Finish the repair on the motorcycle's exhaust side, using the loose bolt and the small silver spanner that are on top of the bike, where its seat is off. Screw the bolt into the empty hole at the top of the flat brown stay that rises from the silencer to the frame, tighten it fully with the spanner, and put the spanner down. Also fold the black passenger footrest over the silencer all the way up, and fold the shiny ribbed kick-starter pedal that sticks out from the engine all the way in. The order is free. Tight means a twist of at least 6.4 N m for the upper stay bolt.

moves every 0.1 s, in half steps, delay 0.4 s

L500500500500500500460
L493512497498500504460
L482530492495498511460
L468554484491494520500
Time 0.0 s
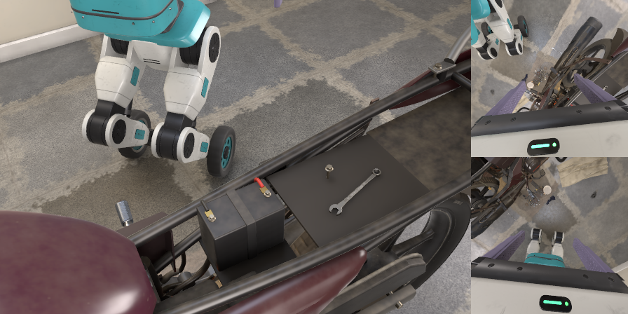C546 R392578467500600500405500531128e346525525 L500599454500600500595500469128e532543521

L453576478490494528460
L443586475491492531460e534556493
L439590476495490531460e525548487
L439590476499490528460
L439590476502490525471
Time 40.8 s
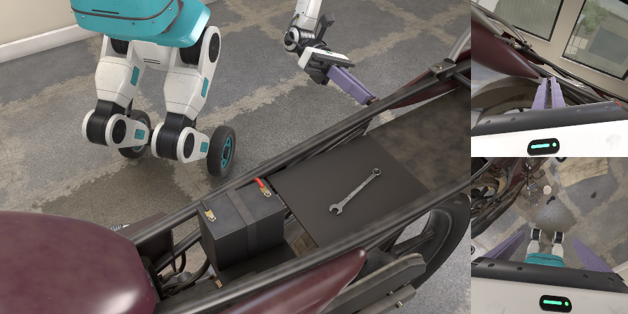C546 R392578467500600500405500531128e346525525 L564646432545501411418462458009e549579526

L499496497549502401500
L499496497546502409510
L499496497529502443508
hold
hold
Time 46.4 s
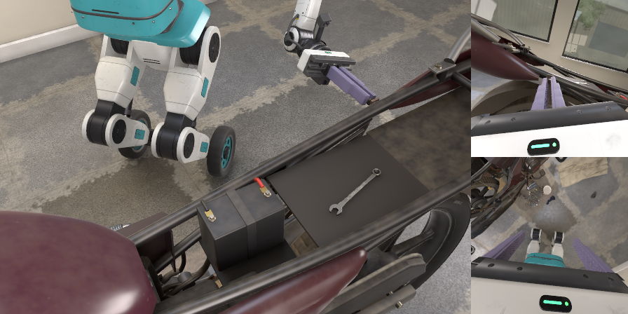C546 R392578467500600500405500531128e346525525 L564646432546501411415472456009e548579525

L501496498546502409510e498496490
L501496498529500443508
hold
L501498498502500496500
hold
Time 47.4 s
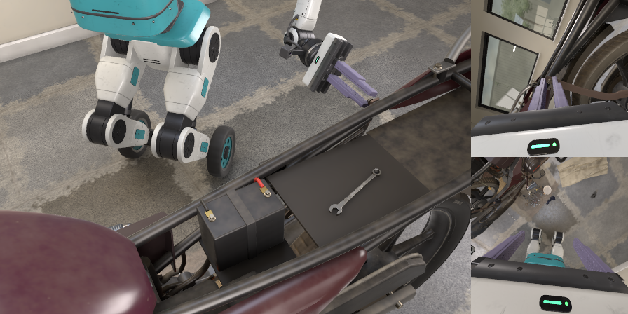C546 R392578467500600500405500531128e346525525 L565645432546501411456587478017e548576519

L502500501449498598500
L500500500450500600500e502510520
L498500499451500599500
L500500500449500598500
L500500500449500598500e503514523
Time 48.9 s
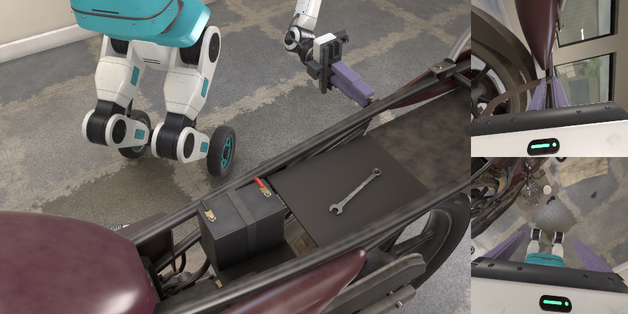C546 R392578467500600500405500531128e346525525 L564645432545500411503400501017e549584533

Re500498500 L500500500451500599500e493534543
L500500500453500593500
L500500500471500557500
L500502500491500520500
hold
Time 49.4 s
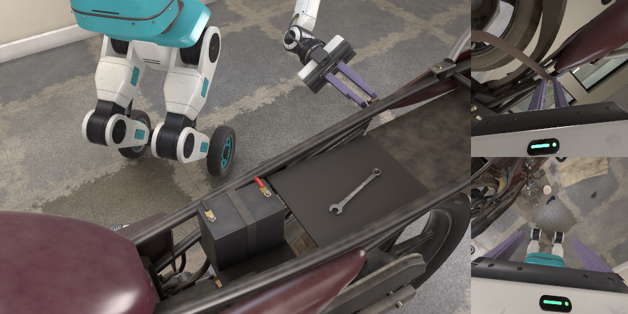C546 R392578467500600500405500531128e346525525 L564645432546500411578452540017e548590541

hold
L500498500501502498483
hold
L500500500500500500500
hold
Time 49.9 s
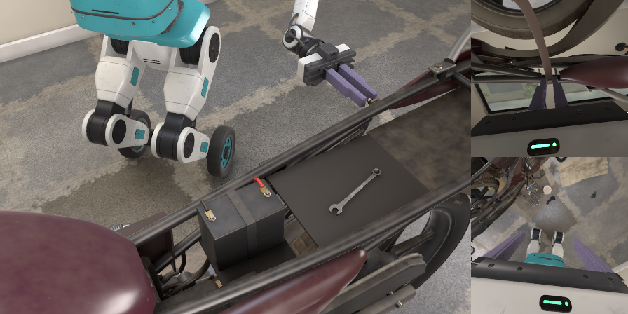C546 R392578467500600500405500531128e346525525 L564645432546501411589500546017e547595547

L498502499503500493500
L500500500520500459500
L500500500540500422500
L500500500549500406500
L500500500551500402500
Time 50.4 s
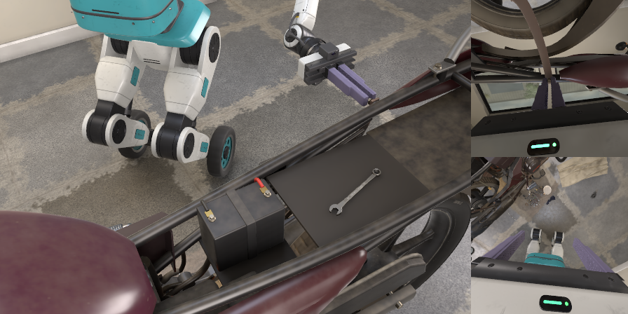C546 R392578467500600500405500531128e346525525 L565645432546501411589500546009e547595547

L500500500549500401500
L502500501549500401500
L502500501551500402500
L502498501551500402500
L502498501551500402500e500484480
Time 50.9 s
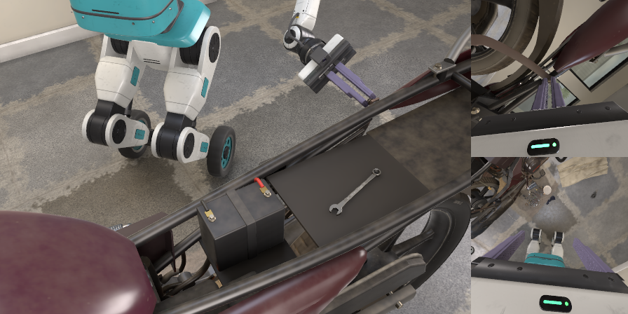C546 R392578467500600500405500531128e346525525 L564645432546501411565431533009e548588539

L502498501550500400500
L502496501550500400500
L502496501549500401500
L502496501549502401500
L502496501549502401500
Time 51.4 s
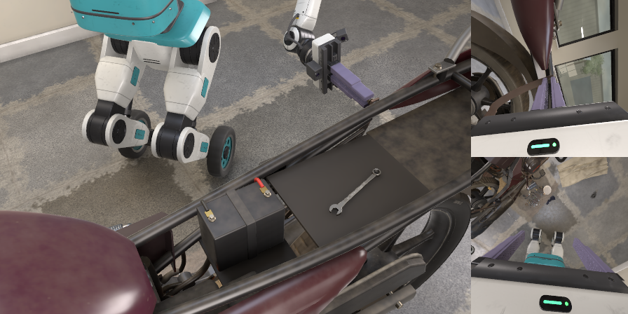C546 R392578467500600500405500531128e346525525 L564646432546501411480403488009e549582531

L500494500549500401500e498494488
L500494500549500401500
L500494500549502401500
L500494500548502399500
L498494499548502399500
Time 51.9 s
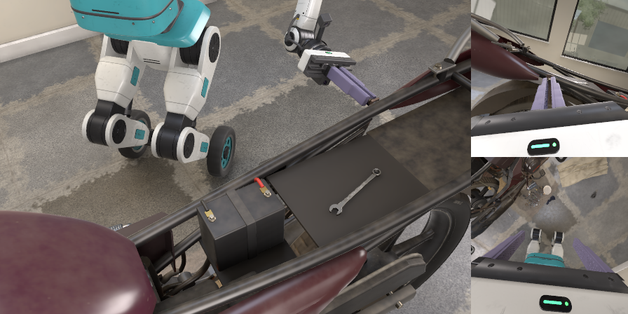C546 R392578467500600500405500531128e346525525 L564646432545501411415472456009e548578524

L498494499546502409510
L498496499529502443508
hold
hold
L500504500497500507500
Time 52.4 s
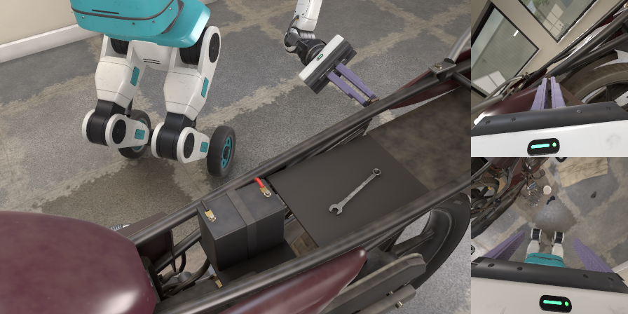C546 R392578467500600500405500531128e346525525 L565646432546501411435569467009e548576519

L500502500478500541500
L499502502460500578500e504510517
L499502502452500597500
L500500500449500598500
L500502500449500598500
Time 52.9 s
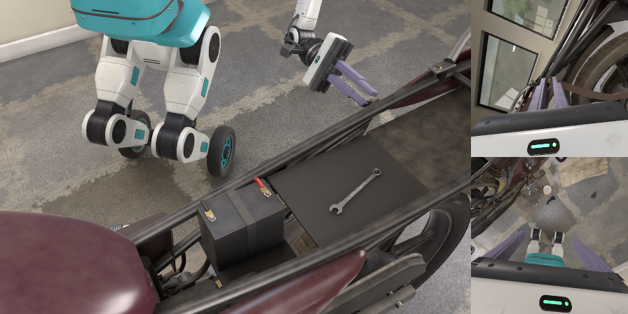C546 R392578467500600500405500531128e346525525 L565645432546501411454585477017e547576518

L500500500451500599500
L500500500451498599500e502510525
L500500500450498600500
L500500500448500600500
L500500500449500598500
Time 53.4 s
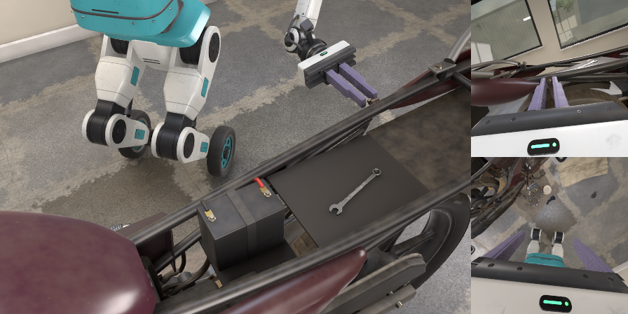C546 R392578467500600500405500531128e346525525 L564645432545500411411508455017e548578522

L500500500449500598500
L500500500451500599500
L500500500451500599500e500518530
L500500500451498599500
L500500500451498599500
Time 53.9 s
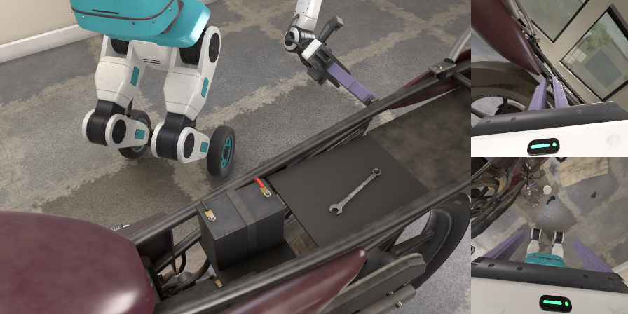C546 R392578467500600500405500531128e346525525 L564645432546500411450417474017e549581528

L500502500449500598500
L500500500449500598500e496526533
L500500500449500598500
L499500502451500599500
L500500500453500593500
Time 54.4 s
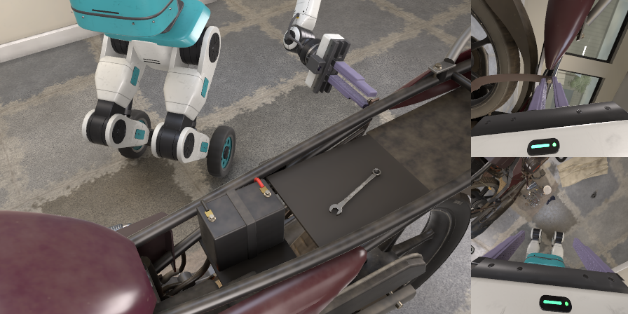C546 R392578467500600500405500531128e346525525 L564645432546501411538410519017e549585535

L500500500471500557500
L500500500489502519500
hold
L500500500500500500500
hold
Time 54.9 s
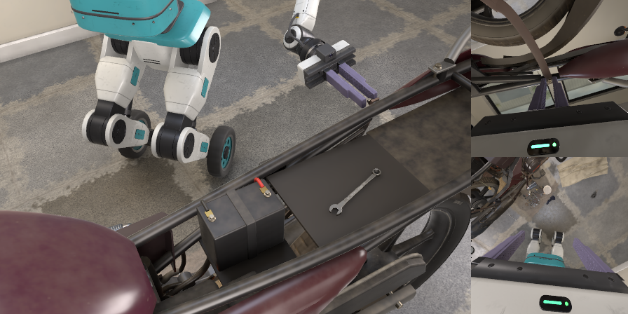C546 R392578467500600500405500531128e346525525 L565645432546501411588490546017e547593545

hold
L500500500500500500483
hold
hold
hold
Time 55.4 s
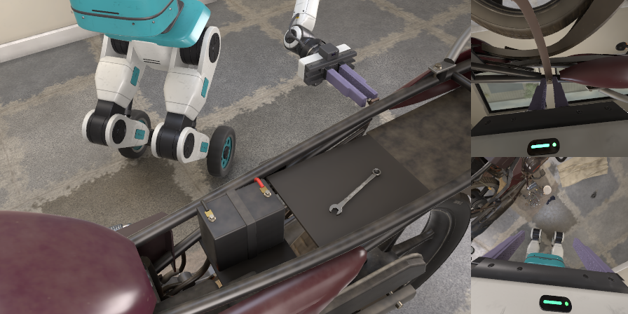C546 R392578467500600500405500531128e346525525 L565645432546500411589500546017e547594546

L498500499503500493500
L500500500523500458500
L500500500540500422500
L500500500549500406500e506470470
L500500500551500402500
L500500500551502402500
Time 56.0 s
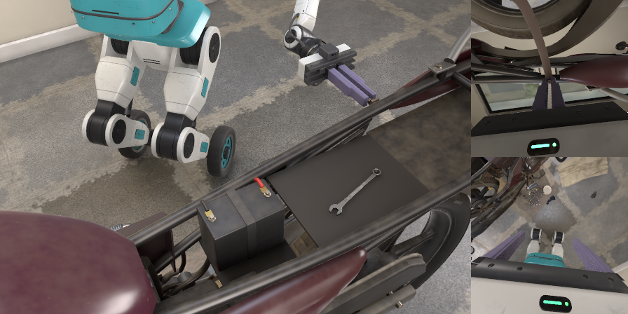C546 R392578467500600500405500531128e346525525 L565645432546500411589498546009e547594545

L500500500549502401500
L500498500549500401500
L502498501550500400500
L502498501552500400500
L502498501549500401500e500488485
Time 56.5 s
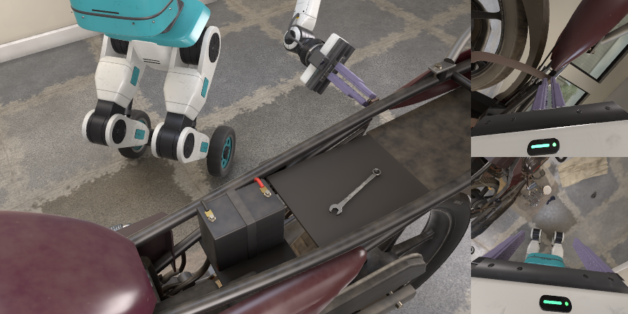C546 R392578467500600500405500531128e346525525 L564645432546501411551418525009e549586537

L502498501549500401500
L502496501549500401500
L500496500549500401500
L500496500549502401500
L500496500549502401500
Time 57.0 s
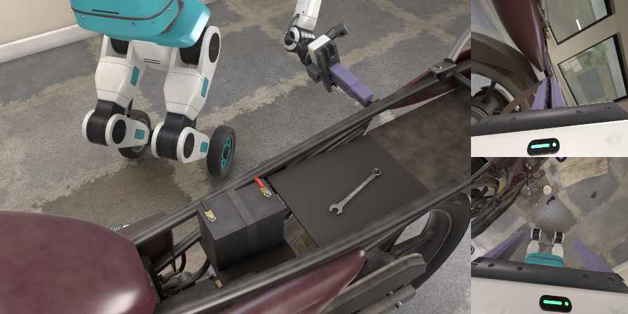C546 R392578467500600500405500531128e346525525 L564646432546501411462410480009e549581529

L500496500550500400500
L500496500550500400500
L500496500549502401500
L498496499549502401500e498494488
L498496499546502409510
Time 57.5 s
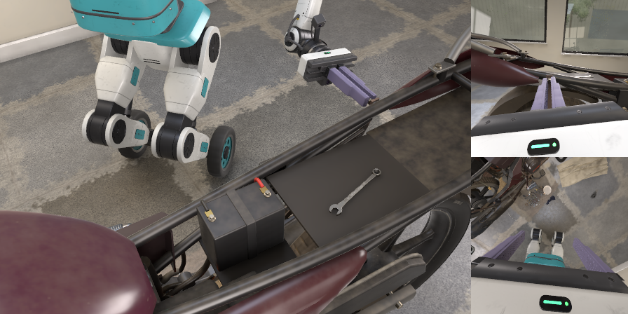C546 R392578467500600500405500531128e346525525 L565646432546501411411492454009e548578523

L498496499529502443508
hold
L498496499502500496500
hold
hold
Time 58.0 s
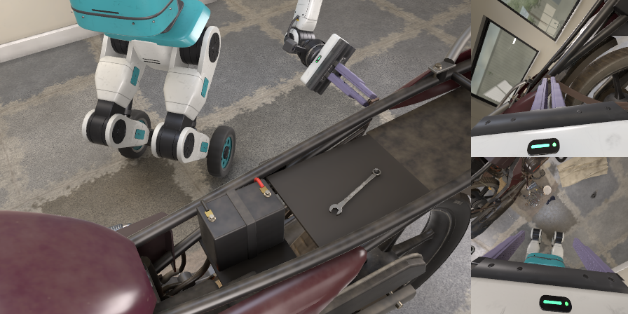C546 R392578467500600500405500531128e346525525 L565646432546501411447581474009e548576519

L500504500497500507500
L500502500478500541500
L500502500460500578500
L500502500452500597500
L500500500449500598500e504510526
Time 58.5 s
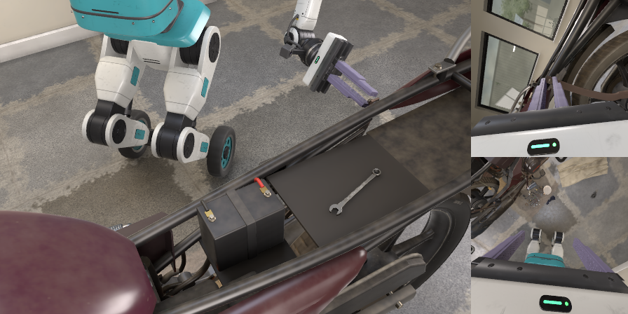C546 R392578467500600500405500531128e346525525 L565645432546501411455587478017e547576518

L501500503449500598500
L502500501448498600500
L500500500450500600500
L500500500451500599500
L500500500449498598500
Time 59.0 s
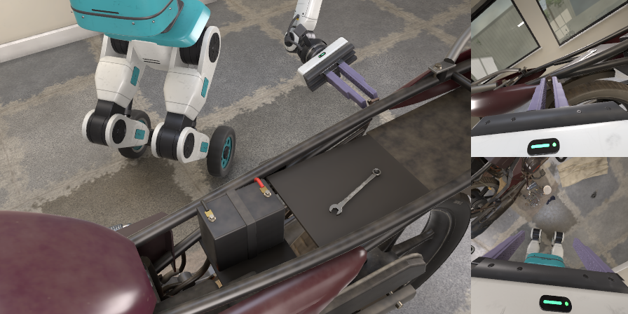C546 R392578467500600500405500531128e346525525 L564645432545501411415529457017e548577522

L498502499449500598500
L500500500449500598500
L502498501451500599500e500516530
L500500500451500599500
L499502502451500599500
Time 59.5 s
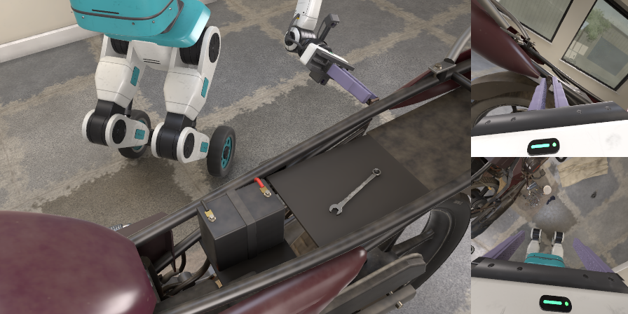C546 R392578467500600500405500531128e346525525 L565645432546500411436431467017e549580527

L499500502451500599500
L500500500448500600500
L500500500448498600500e498528536
L500500500451500599500
L500500500451500599500
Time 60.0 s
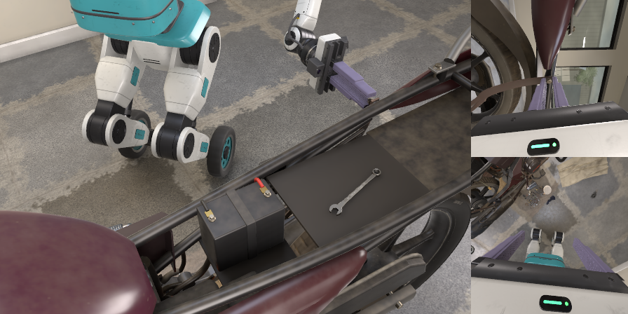C546 R392578467500600500405500531128e346525525 L565645432546500411521403510017e549584534

L500502500454500591500
L498500499471500557500
hold
L500500500
L500500500500500500500
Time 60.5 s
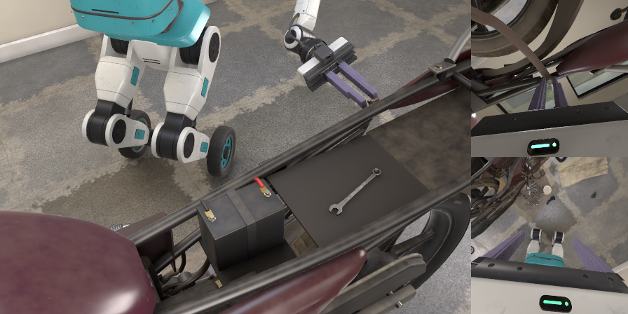C546 R392578467500600500405500531128e346525525 L565645432546500411585472544017e548591543

L500500500500500500483
hold
hold
hold
L498500499503500493500
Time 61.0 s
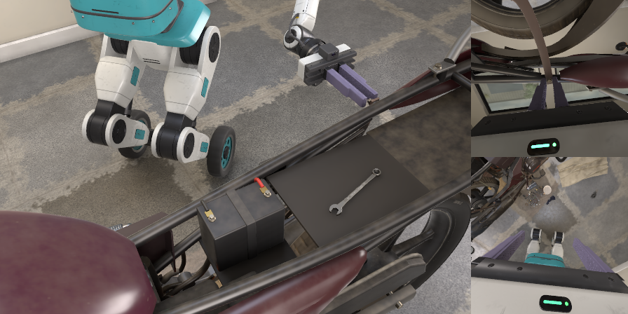C546 R392578467500600500405500531128e346525525 L565645432546501411589500546017e547594545

L500500500520502459500
L500500500540502422500
L500500500550500404500
L500500500551500402500
L500500500551500402500
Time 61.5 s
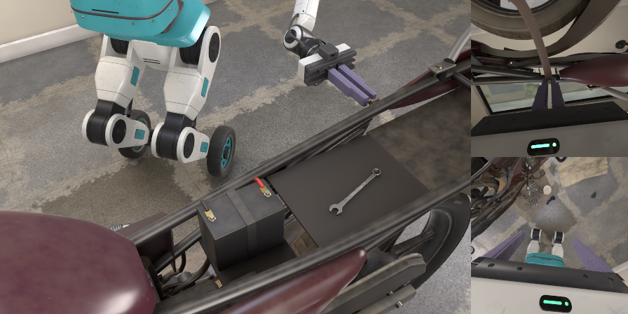C546 R392578467500600500405500531128e346525525 L565645432546500411589493546009e547594545

L500500500549500401500e503478473
L502498501549500401500
L502498501551500402500
L502498501551500402500
L502498501549500401500
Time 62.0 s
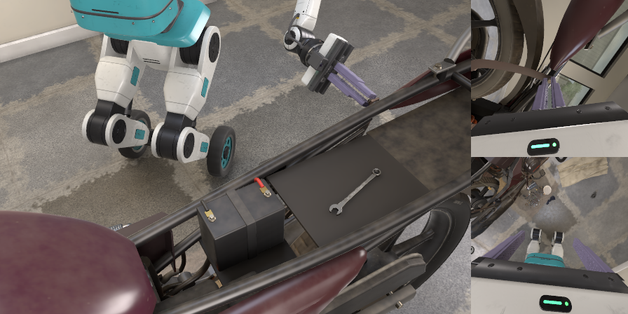C546 R392578467500600500405500531128e346525525 L564645432546501411542412521009e549586536

L502496501549500401500
L502496501549500401500e499490487
L502496501550502400500
L502496501550502400500
L500496500549500401500
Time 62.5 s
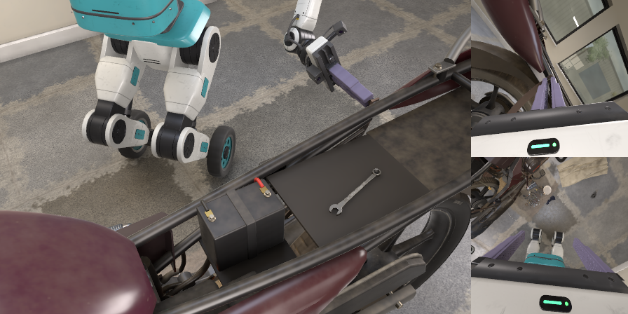C546 R392578467500600500405500531128e346525525 L564646432546501411462410480009e549581528

L500496500549500401500
L500496500549502401500
L500496500549502401500
L498496499549502401500
L498496499547502407510e499496493
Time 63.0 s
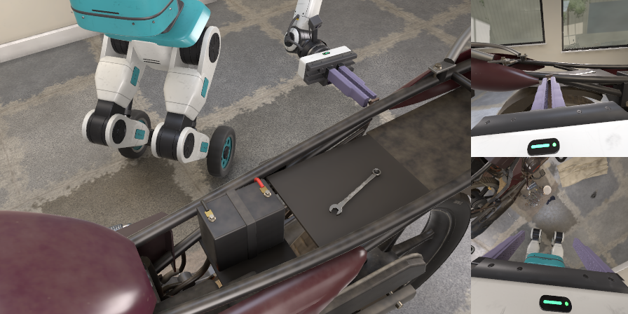C546 R392578467500600500405500531128e346525525 L565646432546501411411502454009e548578523

L498496499530502441508
hold
L500502500501500498500
L500504500497500507500
L500502500480500541500
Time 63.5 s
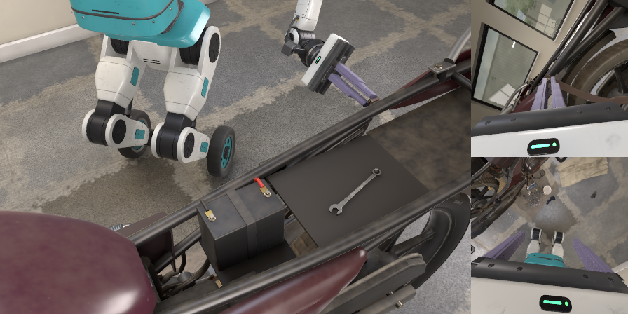C546 R392578467500600500405500531128e346525525 L565646432546501411452585476010e548576519

L499500502460500578500
L499500502450500596500
L500500500449500598500
L500500500451500599500
L500502500450500600500
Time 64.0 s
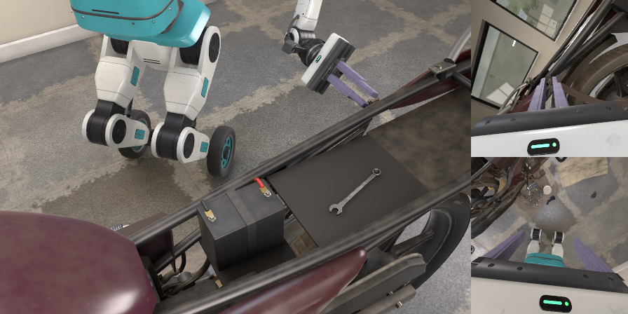C546 R392578467500600500405500531128e346525525 L565645432546501411438572469017e548576519

L500500500448498600500e503514523
L500500500449498598500
L500500500449500598500
L500502500451500599500
L500500500451500599500
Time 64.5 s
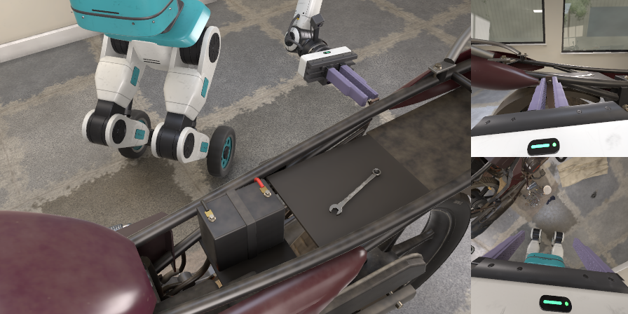C546 R392578467500600500405500531128e346525525 L565645432545501411413476456017e548578523

L500498500449500598500
L500500500449500598500e501516527
L500500500451500599500
L500500500450500600500
L500502500450500600500e498526536
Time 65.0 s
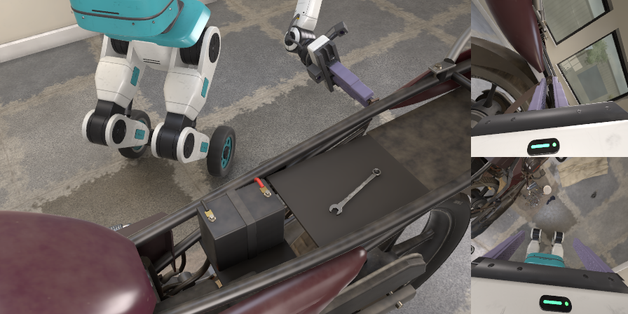C546 R392578467500600500405500531128e346525525 L565645432546500411475404487017e549581529

L500500500451498599500
L500500500449498598500
L500500500449500598500
L500500500454502591500
L499500502471500557500
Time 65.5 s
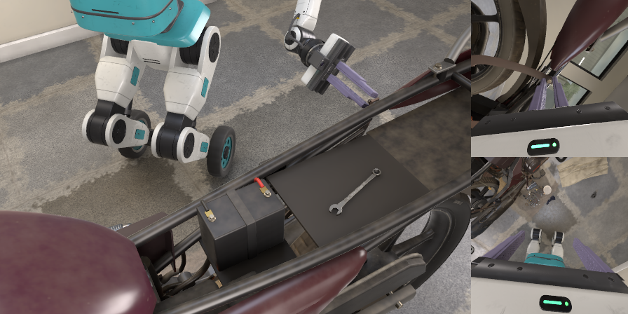C546 R392578467500600500405500531128e346525525 L565645432546500411562428531017e549587537

L500500500489500519500
hold
L500500500
L500500500500500500483
hold
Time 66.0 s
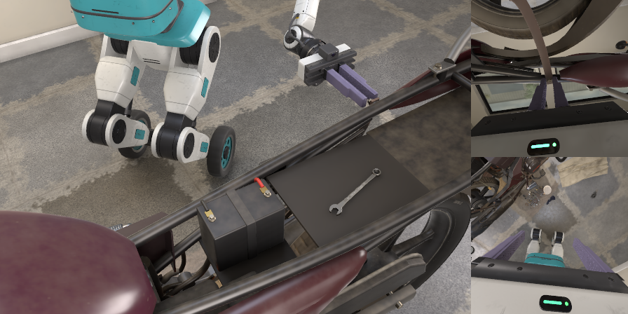C546 R392578467500600500405500531128e346525525 L564645432546500411589500546017e547594545

L500500500
hold
hold
hold
L498500499505500493500
L500500500522500459500
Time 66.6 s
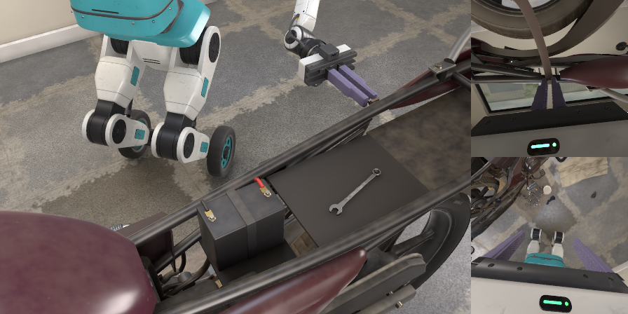C546 R392578467500600500405500531128e346525525 L565645432546500411589500546010e547594545

L500500500540502422500
L500500500548502403500
L500500500549500401500
L500500500551500402500
L500498500551500402500
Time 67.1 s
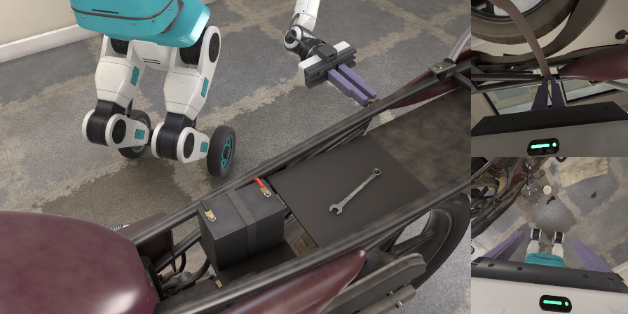C546 R392578467500600500405500531128e346525525 L565645432546501411586476544009e548592543

L500498500549500401500e501482477
L500498500549500401500
L502498501549500401500
L502498501549500401500
L502498501552500400500
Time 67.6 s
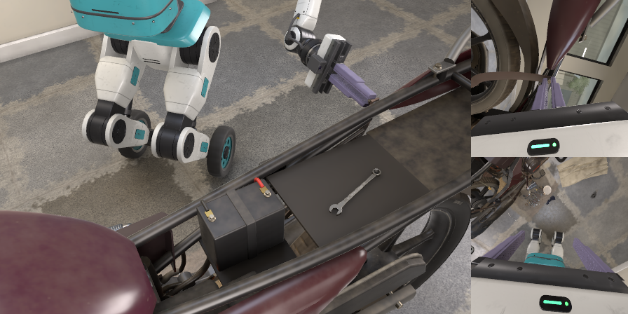C546 R392578467500600500405500531128e346525525 L565645431546501411526404512009e549584534

L500496500552500400500
L500496500549502401500
L500496500549502401500e498494488
L500496500549500401500
L500496500549502401500
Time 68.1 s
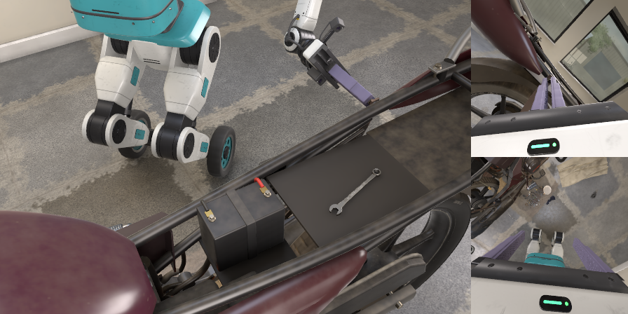C546 R392578467500600500405500531128e346525525 L565646431546501411439428468009e549580527

L500496500549502401500
L500496500549502401500
L498496499550502400500
L498496499547502407510
L498496499527500442508
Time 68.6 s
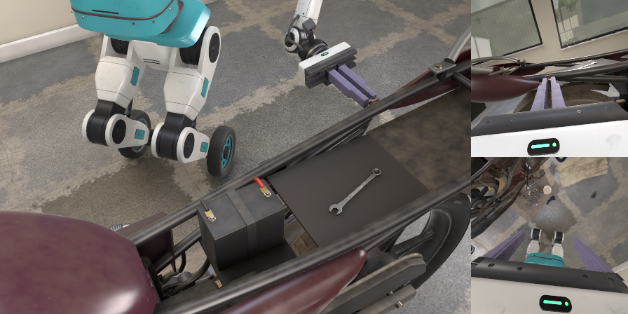C546 R392578467500600500405500531128e346525525 L565646432546501411412513455009e548577522

L498496499509500480500
hold
L499502502497502507500
L500504500480502541500
L500502500460500578500e504508517
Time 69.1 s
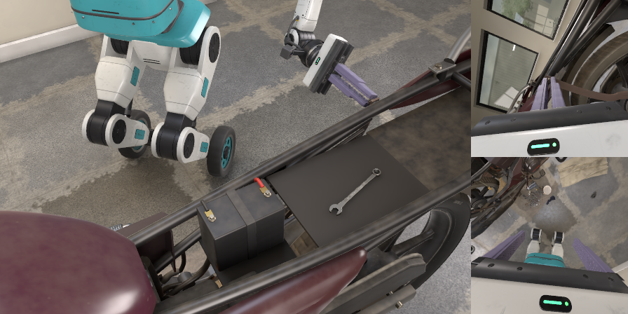C546 R392578467500600500405500531128e346525525 L565645431546500411455586477017e547576517

L500502500452498597500
L502502501451500599500
L501500503449500598500
L500500500448498600500
L498500499448500600500e503512523
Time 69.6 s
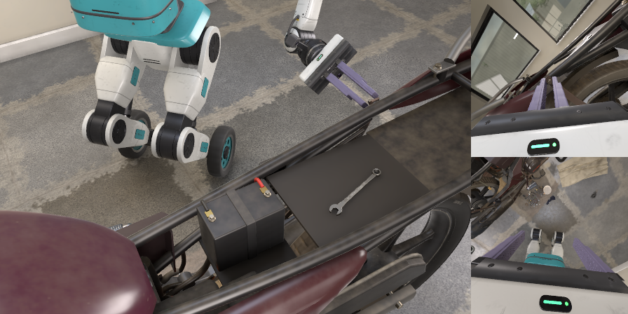C546 R392578467500600500405500531128e346525525 L565645431546500411427557463017e548576519

L500500500449500598500
L500500500451500599500
L500500500451500599500
L500500500449500598500
L500500500449500598500
